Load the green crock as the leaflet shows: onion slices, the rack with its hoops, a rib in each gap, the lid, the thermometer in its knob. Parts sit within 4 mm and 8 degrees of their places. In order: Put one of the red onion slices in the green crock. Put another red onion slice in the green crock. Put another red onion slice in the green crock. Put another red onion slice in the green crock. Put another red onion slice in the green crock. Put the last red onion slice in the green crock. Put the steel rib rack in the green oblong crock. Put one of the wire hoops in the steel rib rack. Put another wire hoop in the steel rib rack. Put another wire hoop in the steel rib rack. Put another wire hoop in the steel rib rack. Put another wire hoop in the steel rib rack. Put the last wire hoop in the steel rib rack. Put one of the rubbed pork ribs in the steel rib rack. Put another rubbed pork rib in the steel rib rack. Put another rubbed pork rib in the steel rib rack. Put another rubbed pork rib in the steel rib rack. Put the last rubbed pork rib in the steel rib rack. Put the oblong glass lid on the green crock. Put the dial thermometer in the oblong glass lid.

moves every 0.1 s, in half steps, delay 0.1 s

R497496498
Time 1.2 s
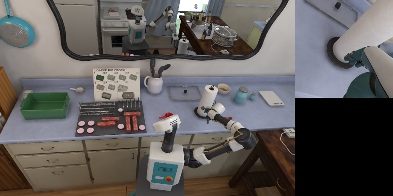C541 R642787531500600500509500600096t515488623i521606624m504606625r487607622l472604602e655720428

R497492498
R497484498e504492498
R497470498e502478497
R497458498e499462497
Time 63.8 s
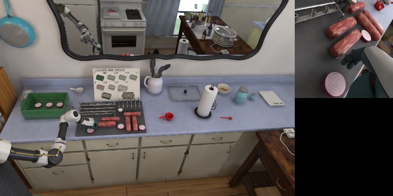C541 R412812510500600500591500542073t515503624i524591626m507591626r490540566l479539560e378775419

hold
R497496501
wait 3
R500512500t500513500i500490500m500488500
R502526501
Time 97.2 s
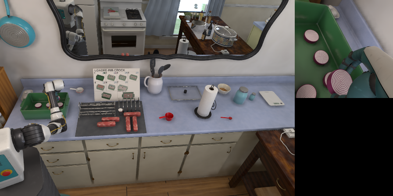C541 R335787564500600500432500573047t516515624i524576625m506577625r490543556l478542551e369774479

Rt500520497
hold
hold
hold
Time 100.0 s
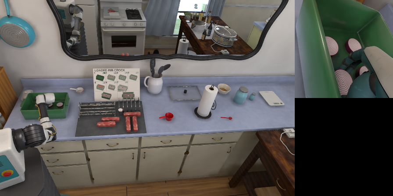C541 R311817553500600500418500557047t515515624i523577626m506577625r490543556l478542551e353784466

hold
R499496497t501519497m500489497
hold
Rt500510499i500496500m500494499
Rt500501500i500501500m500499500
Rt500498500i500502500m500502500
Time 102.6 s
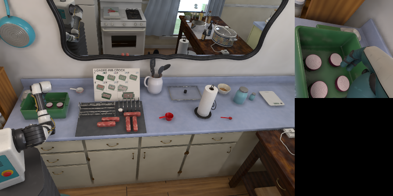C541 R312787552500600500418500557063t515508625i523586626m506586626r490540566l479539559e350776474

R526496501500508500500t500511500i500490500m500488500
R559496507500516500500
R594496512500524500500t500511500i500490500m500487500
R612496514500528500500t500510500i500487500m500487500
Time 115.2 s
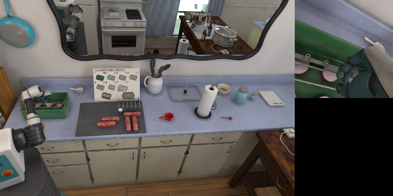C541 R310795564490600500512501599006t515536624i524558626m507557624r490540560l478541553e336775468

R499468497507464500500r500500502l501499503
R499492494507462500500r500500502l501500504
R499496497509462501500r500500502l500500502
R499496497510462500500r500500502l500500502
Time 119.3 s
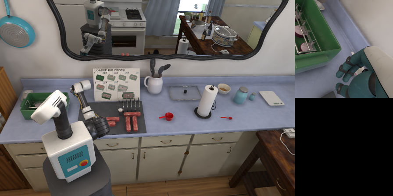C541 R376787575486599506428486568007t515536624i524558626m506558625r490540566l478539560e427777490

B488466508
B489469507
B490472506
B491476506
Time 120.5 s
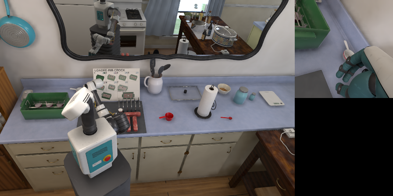C541 R394787580486599506425486565007t515536624i524558626m506558625r490540566l478539560e450777497

hold
hold
hold
hold
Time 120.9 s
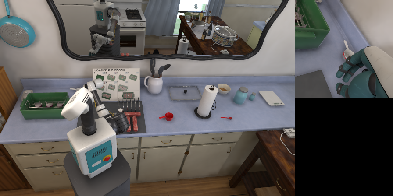C541 R395787580486599506425486565007t515536624i524558626m506558625r490540566l478539560e450777498

R523496499502492501500t500496501i500503500m500503501
R552496499502482504500
R584496502504472505500i500502500m500502500
R598496502504466508500
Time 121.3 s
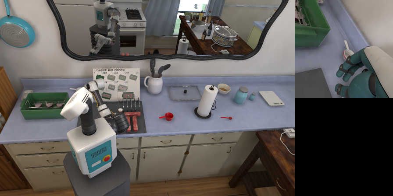C541 R399787580485599506422485561012t515534625i524560626m506560626r490540566l478539560e456778499

R608496502504462508500
R609496500504460508500
R607494501503460507500
R608496502503460507500
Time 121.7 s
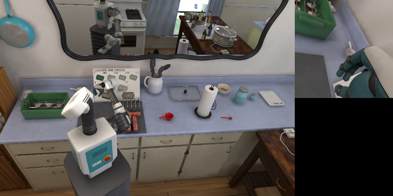C541 R419787581479598505411479540013t515533625i524561626m506561625r490540566l478539560e482776505

R607494503504462508500
R607496503504462508500
R607496503504462508500
R607504503504462508500
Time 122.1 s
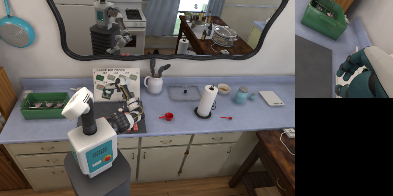C541 R440787582474597501404474514013t515533625i524561626m506561625r490540566l478539560e503766508

R595528503503466507500
R577554502501470506500
R544564499501480503500
R519558496
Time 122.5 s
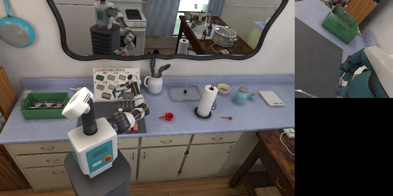C541 R459792583470595497405469492013t515533625i524561626m506561625r490540566l478539560e508759511

R503532495
R501510496
hold
hold
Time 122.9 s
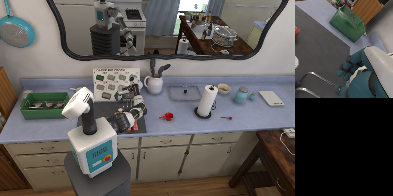C541 R461801583469595496406469488013t515532625i524561626m506561625r490540566l478539560e505760512

hold
R499506494
R499516494
R499524494500502500500
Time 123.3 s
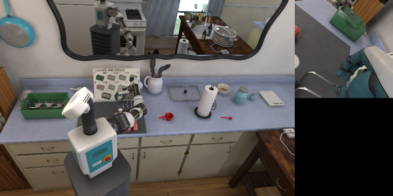C541 R461802583470595496406469488013t515532625i524561626m506561625r490540566l478539560e505760512

R501520496
R501512496
hold
hold
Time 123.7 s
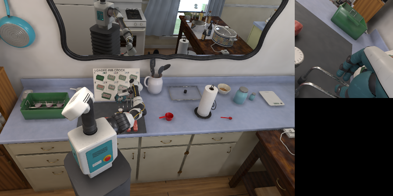C541 R461806583469595496406469489013t515533625i524561626m506561625r490540566l478539560e503761512

hold
Rt500507500i500494500m500495500
hold
Rt500507500i500494500m500495500
Rt500506500i500494500m500495500
Rt500503499i500498499m500499500
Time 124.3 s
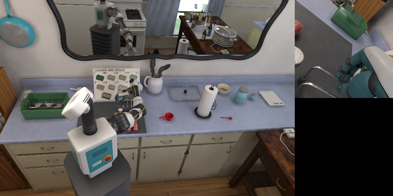C541 R461806583469595496406469489003t515538625i524556626m506556625r490540566l478539560e503761511

Rt501508497i499496498m500498498r500500499l501500499
Rt501509497r500500497l501500497
hold
R499496494t501507498r500500497l500500497
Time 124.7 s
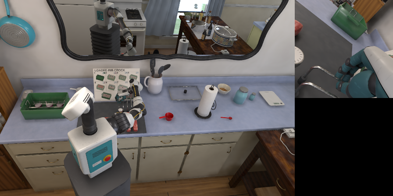C541 R461806583469595496406469489001t515540625i524555626m506556625r490540564l479539558e504761511

Rr500500497
hold
R499492497r500501498l500501498
R499480497
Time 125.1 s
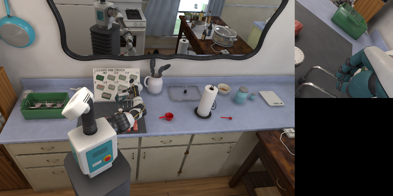C541 R461806582469595496406469489001t515540625i524555626m506556625r490540561l479539556e504761511

R499468497
R499458494
R499452494
R499438494
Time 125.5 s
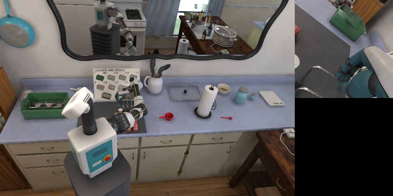C541 R461800583470595496406469489001t515540625i524555626m506556625r490541560l478540554e505760511

R498420496
R492406497502502501500
R481400496502506501500
R455416495500516500500
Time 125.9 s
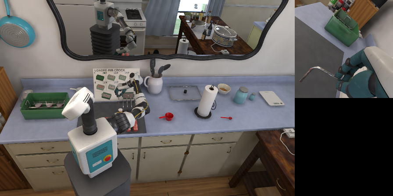C541 R461785583469595497405469489001t515540625i524555626m506556625r490541560l478540554e509756512

R432438497500524500500
R429466497499524502500
R445484499499520502500
R468492500
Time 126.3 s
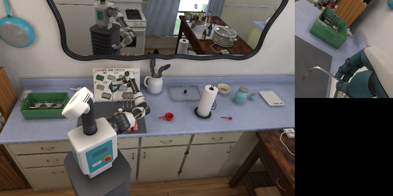C541 R449775583469595501405469503001t515540625i524555626m506556625r490541560l478540554e510757511

hold
R498496496502500501500
R501496496
hold
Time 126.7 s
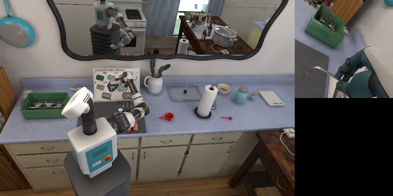C541 R446775583469595502405469506001t515540625i524555626m506556625r490541560l478540554e508758511

B502502501
B506507505
B512514510
B519522515
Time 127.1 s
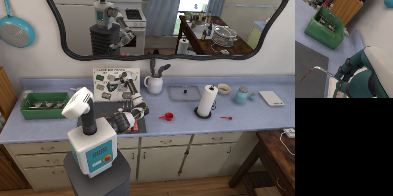C541 R441774583468595502405468504001t515540625i524555626m506556625r490541560l478540554e504758512

B526530519
B532538524
B536543528
B540548532
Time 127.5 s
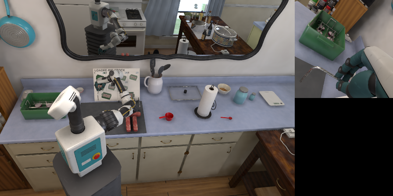C541 R415774583468595500405468499001t515540625i524555626m506556625r490541560l478540554e486758516

B543552534
B544554535
B545555536
B545554536
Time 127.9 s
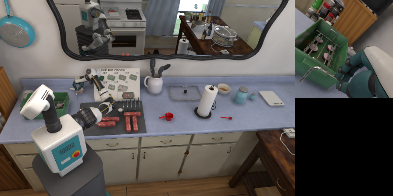C541 R370775581469595497406469490001t515540625i524555626m506556625r490541560l478540554e449758520

B544553535
B542550533
B539547531
B534541527
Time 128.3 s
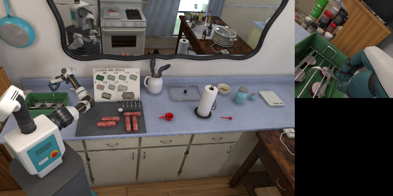C541 R325775574469595494407469480001t515540625i524555626m506556625r490541560l478540554e410758522

B529534523
B524528518
B518520513
B511512508
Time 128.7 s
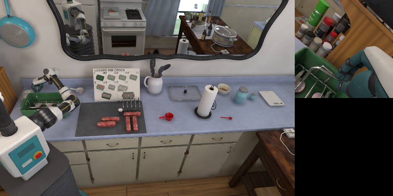C541 R297774567470595492408469474001t515540625i524555626m506556625r490541560l478540554e383758520

hold
hold
hold
hold
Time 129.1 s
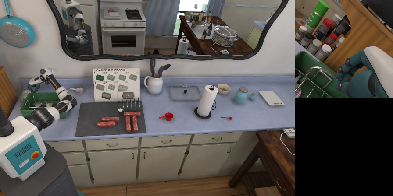C541 R294774567470595491409469474001t515540625i524555626m506556625r490541560l478540554e377758520

hold
hold
hold
hold
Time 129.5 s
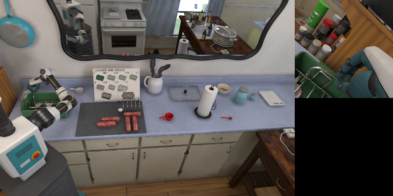C541 R293774566470595491409469474001t515540625i524555626m506556625r490541560l478540554e377758519

hold
hold
hold
R479496488500506500500
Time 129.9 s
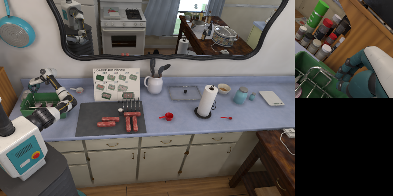C541 R294774566470595491409469474001t515540625i524555626m506556625r490541560l478540554e377758519

R458498480500514500500
R434506472501522498500
R427518469501526498500
R442546475500520500500
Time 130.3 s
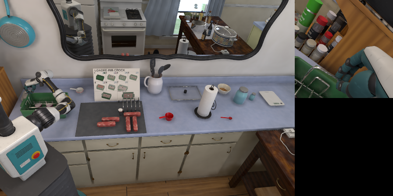C541 R285776563470595495406469483001t515540625i524555626m506556625r490541560l478540554e373762517

R469568486500512500500
R490570493
R499552497502502501500
R504528498
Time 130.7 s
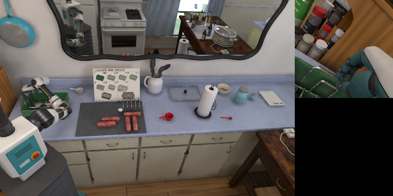C541 R279789561470595497405469491001t515540625i524555626m506556625r490541560l478540554e368772511

R501508496
hold
hold
hold
